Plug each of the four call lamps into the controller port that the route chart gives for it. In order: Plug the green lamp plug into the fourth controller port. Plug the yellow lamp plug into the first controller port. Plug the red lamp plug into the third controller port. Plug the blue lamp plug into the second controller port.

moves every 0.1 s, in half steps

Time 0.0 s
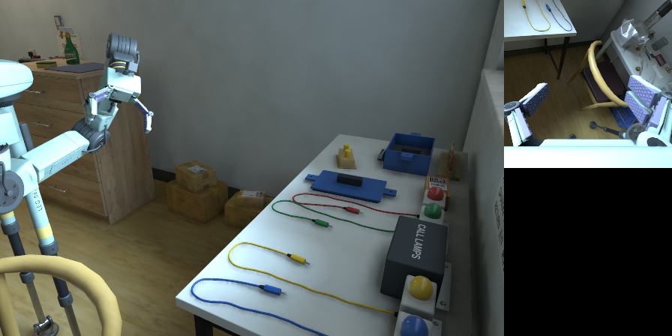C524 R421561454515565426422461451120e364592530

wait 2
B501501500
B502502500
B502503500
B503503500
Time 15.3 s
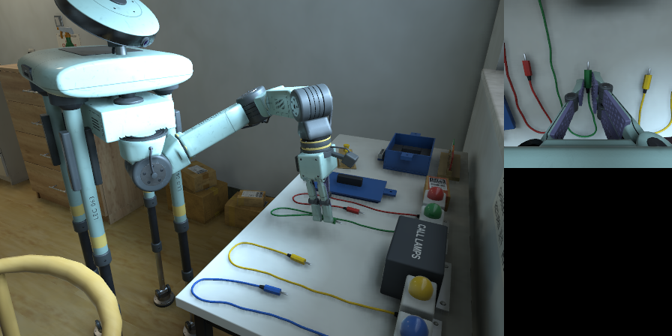C524 R540602419516598489445500416012e503563509

R504494403498492498500e531504412
R505496401498492498500e532518406
R506502405498492500500e522510408
R511502412498492500500e513504413
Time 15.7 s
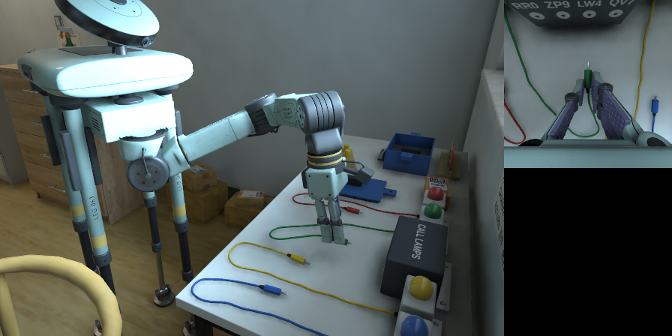C524 R541602398517598490450500413012e509564489

R519500422498494498500
R527504446
R532504472
R525504488
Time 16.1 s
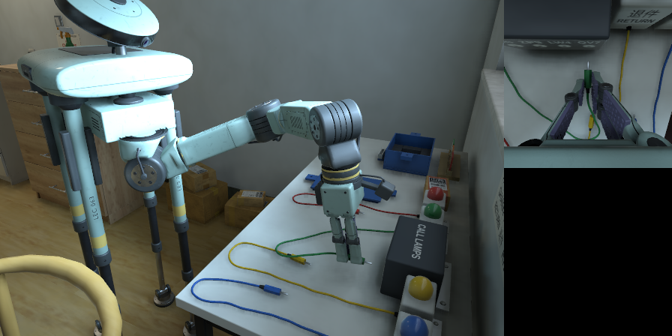C524 R547602386518598490453500412012e510565475

R513502494500500500500
hold
hold
hold
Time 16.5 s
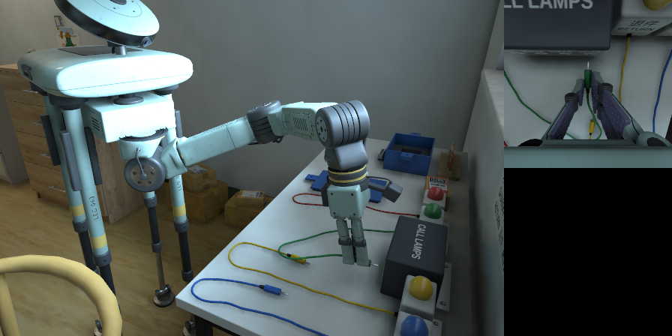C524 R548602385518598490453500412012e510566474

R507500495
R514500490500498500500
R514500489
R514500490
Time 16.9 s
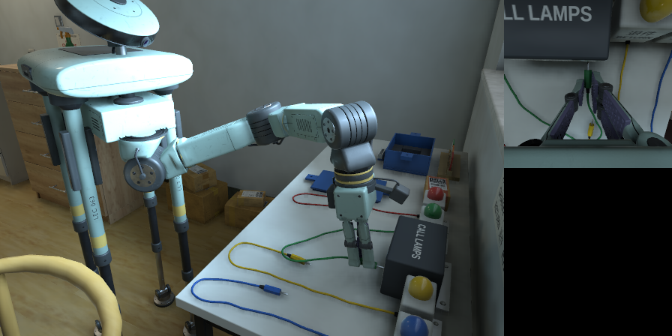C524 R551602383518598491454500411012e510566471

R516500493
R518500493
R520500492
R520500490
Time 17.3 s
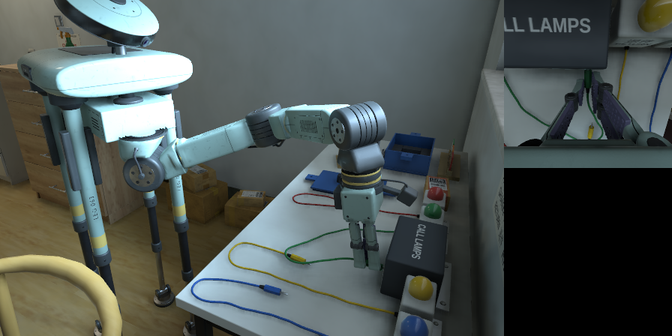C524 R553602382517598491453500412012e510566468

R520502492
hold
hold
R504502499
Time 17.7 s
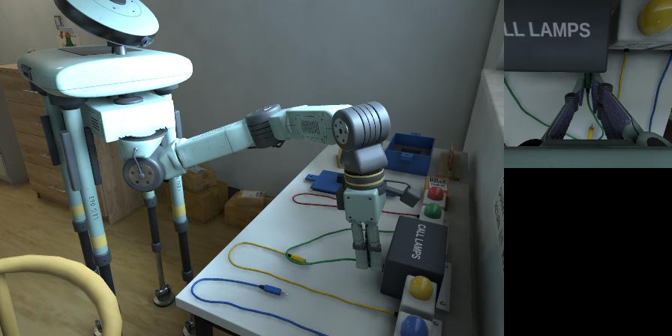C524 R554602381517598491453500412012e510566467

R498502502
hold
R498500502
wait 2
R498500502500500500514
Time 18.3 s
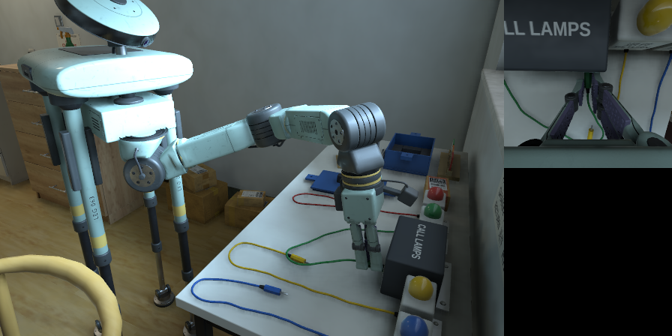C524 R553602381519598490453500411012e510566469

hold
hold
hold
hold
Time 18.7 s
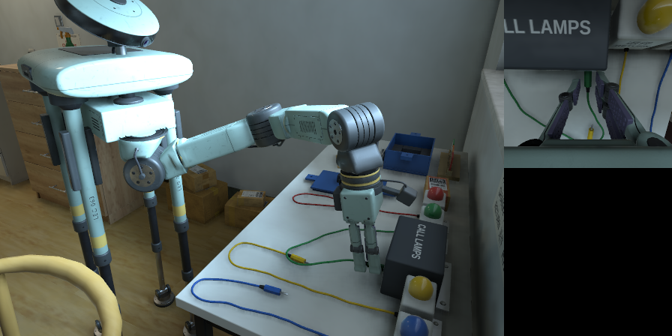C524 R553602382519598490453500412026e510566469

hold
R493486503
R482464511
R461456521497502493500
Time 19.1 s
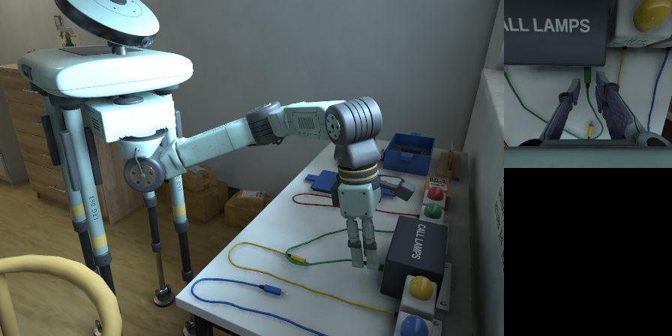C524 R551599383519598490453500412026e509564470

R441470531491506484500e495484577
R430488535486508479500e503508592
R430500537484508477500e502520594
R430508537485508475500e497518589
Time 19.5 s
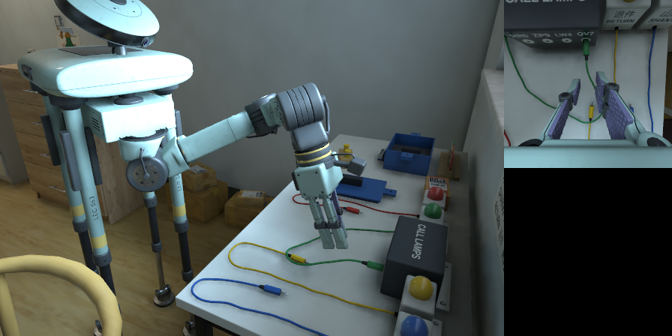C524 R537595390532592480449500414026e509564488

R428512537485508475500
R432510534484508477500
R441510529487508481500
R455508524490506486500
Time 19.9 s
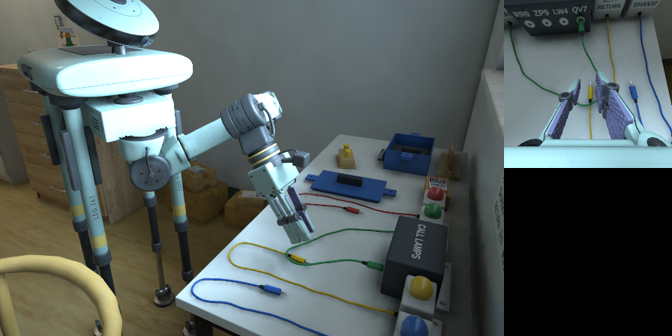C524 R523597397547582468444500417026e506566504

R466506518492504488500
R480504510495502493500
R489502504
R496500501500502500500
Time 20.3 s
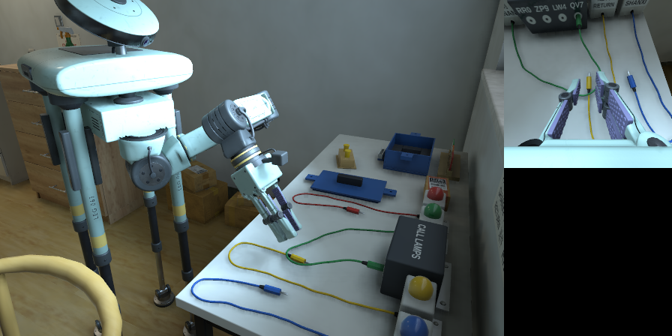C524 R518598400552578464443500418026e505567509

hold
hold
hold
R505504483506500509500
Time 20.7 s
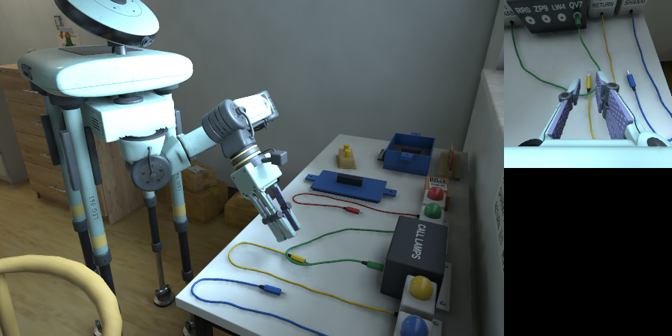C524 R518598400551578464442500419026e505567509

R508508467513500519500
R511510453518500524500
R512512447519500526500
R513512443521500528500
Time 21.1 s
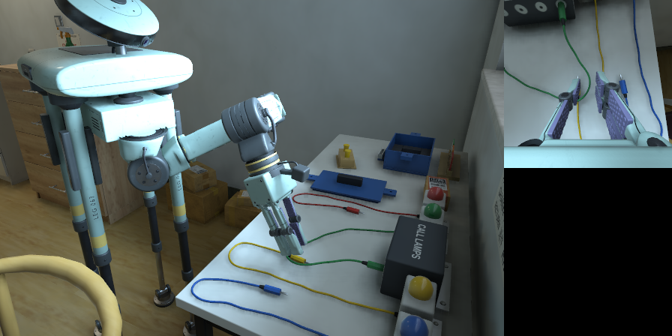C524 R520600389535591475442500419026e508565495

R512512447519500528500
R511518453517500526500
R510526459514500521500
R507534475508500512500
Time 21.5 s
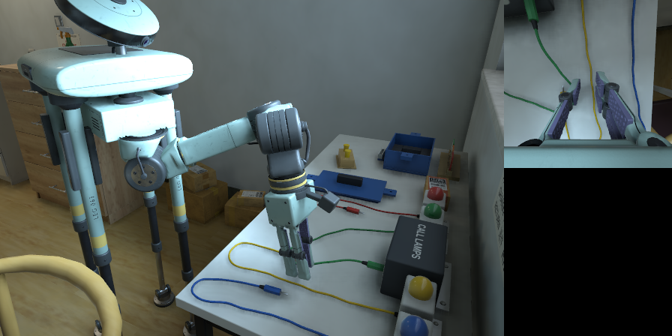C524 R523605379517598487442500419026e510566476

R505534495504500503500
R513522517
R521504530
R525494537
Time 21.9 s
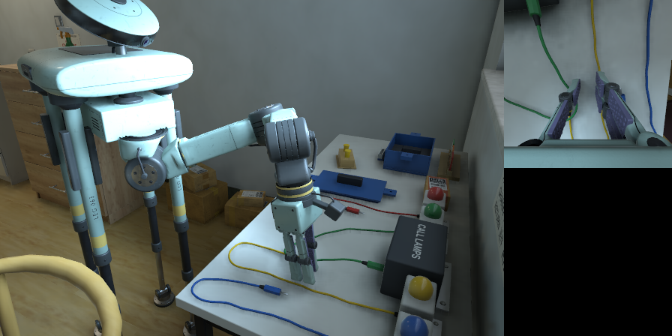C524 R526608384517598488442500419026e511568478

R527494538
R527496538
R524496533
R516496523
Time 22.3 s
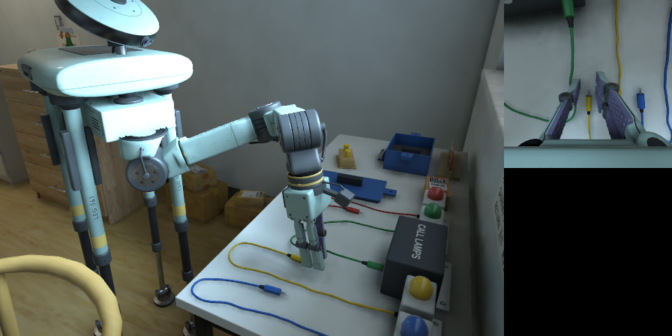C524 R531607391517598488442500419026e511569485

R510498514
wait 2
R500500500
hold
R498500500
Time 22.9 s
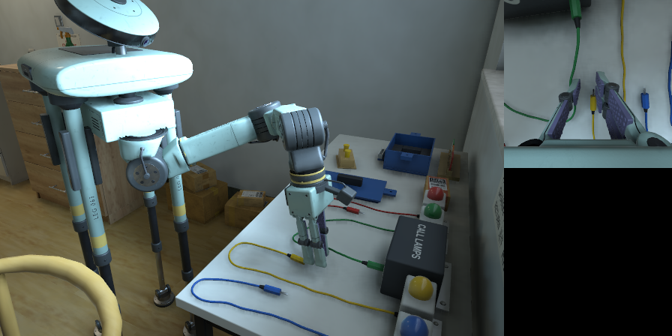C524 R532607392517598488442500419026e511569487

R488504498
R476508497
R471510505
R468510516
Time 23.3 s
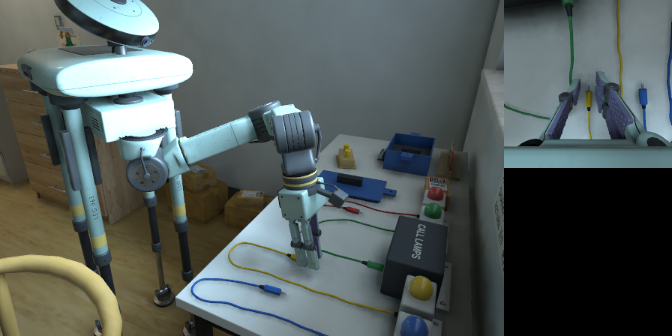C524 R528609392517598488442500419026e511569488

R470508521
R474508519
R479508516e501510516
R483506513
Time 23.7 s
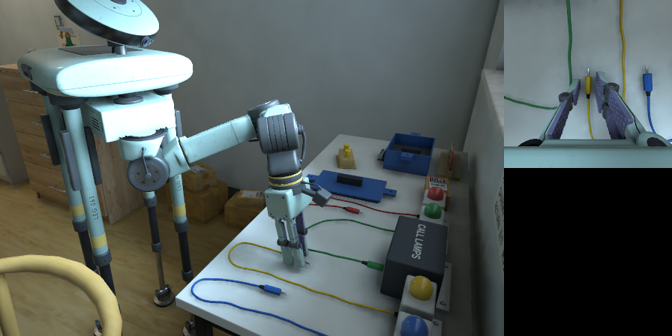C524 R522610397517598488442500419026e510570492

R490502508
R493502503
hold
hold
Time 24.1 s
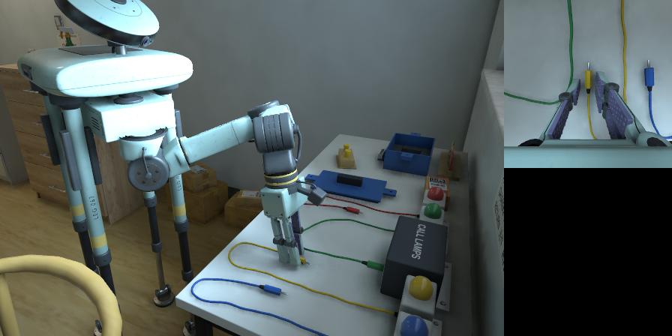C524 R521610398517598488442500419026e510570493

R500502500
hold
R500502500500500500474
hold
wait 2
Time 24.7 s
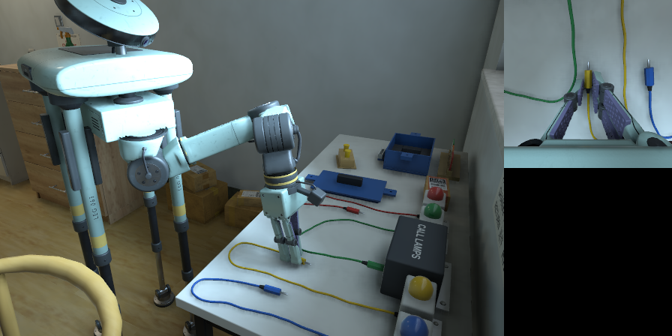C524 R520611398517598488442500419013e510570493

hold
hold
R502496500
R506470499
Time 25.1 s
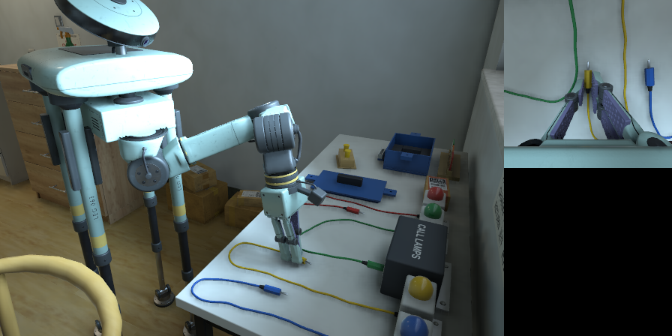C524 R521610398517598488442500419012e510570493

R514442501
R538436513500496500500
R564450527500494500500
R580472538500492500500
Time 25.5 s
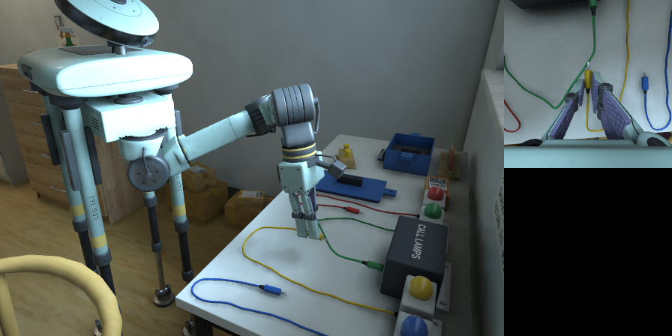C524 R531598402517598488444500417012e509565493

R588490541500490500500
R591498544500490500500
R588502541500490498500
R580510530500492498500
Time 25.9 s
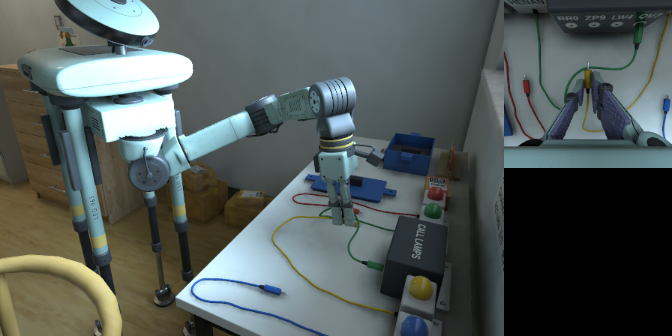C524 R550597411517598490451499413012e509567497

R570520516500494498500
R553526500500496498500
R533520488
R519512487
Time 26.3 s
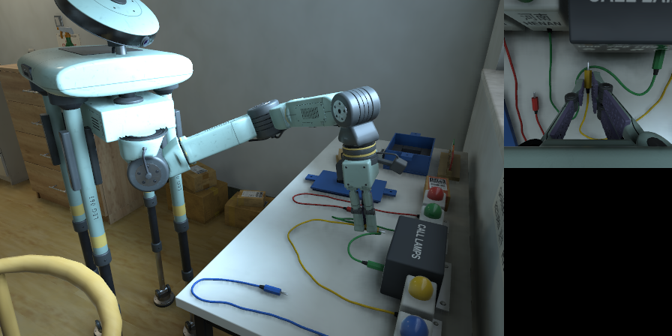C524 R561602410518598490453500412012e510569493

R509504494
hold
R500500498
hold
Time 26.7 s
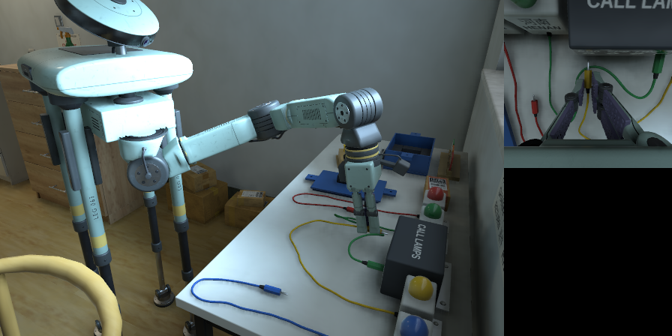C524 R561602410518598490453500412012e510570492

hold
R507500495500498500500
R514500490
R514500489500498500500
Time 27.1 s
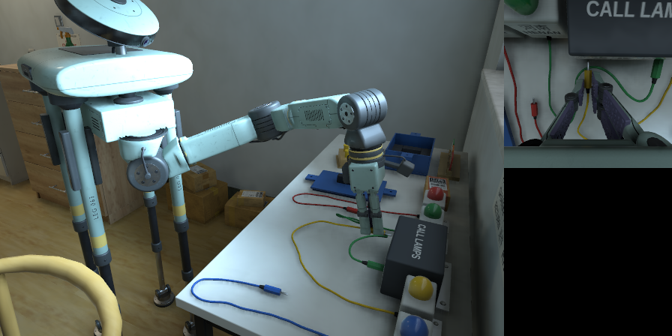C524 R563602408518598490453500412012e511570490

R514500490
R514498492
R516500491
R518500489
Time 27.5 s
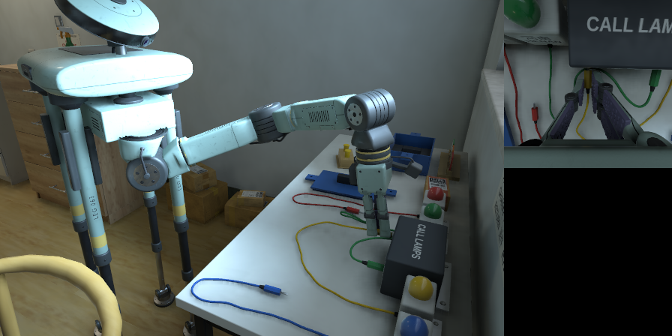C524 R566602407518598491454500411012e511570487

R518500489
hold
hold
R512502492
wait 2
R516502491
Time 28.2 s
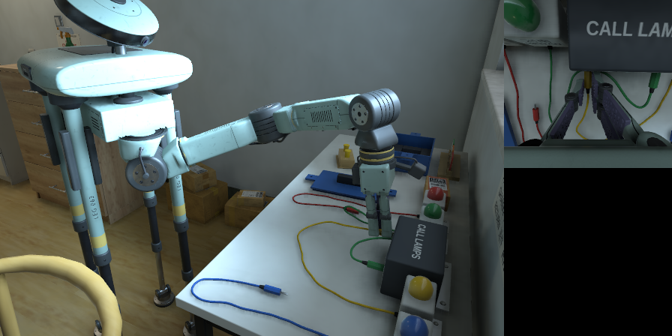C524 R567602407516598492454500411012e511569485

R518502489
hold
hold
R507502495
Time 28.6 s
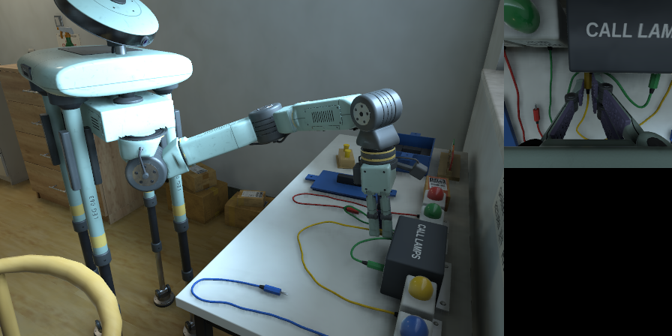C524 R567602407516598492453500412012e511569484

R498502500
R498502502
hold
hold
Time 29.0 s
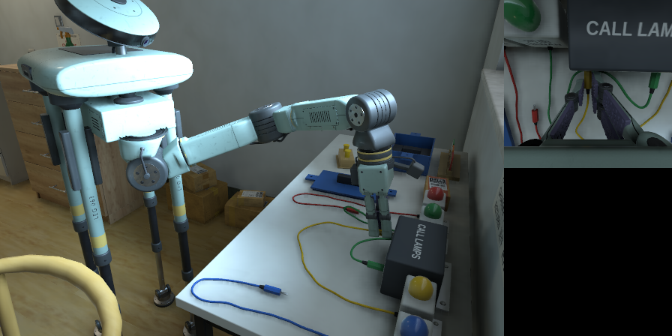C524 R567602407518598490454500411012e511570487

R505500497
R509500494
R514500492
R516500491
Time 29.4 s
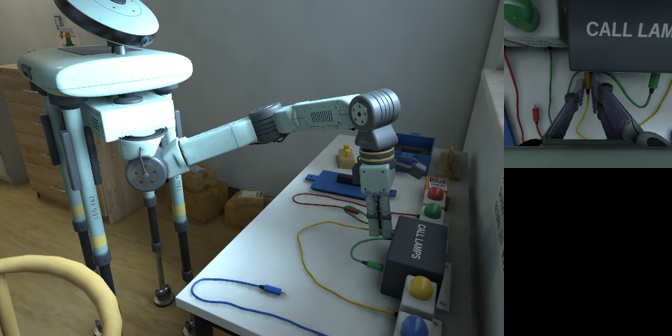C524 R567602407516598492454500411012e511570485

R516502489
hold
R516502491
hold
R514502492
R507502495
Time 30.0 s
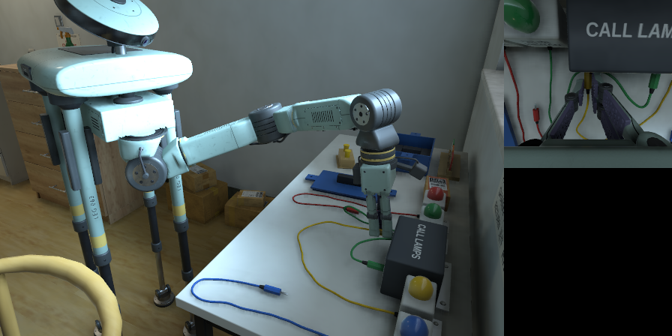C524 R567602406516598492454500411012e511569484

R500502500
R498502502
hold
hold
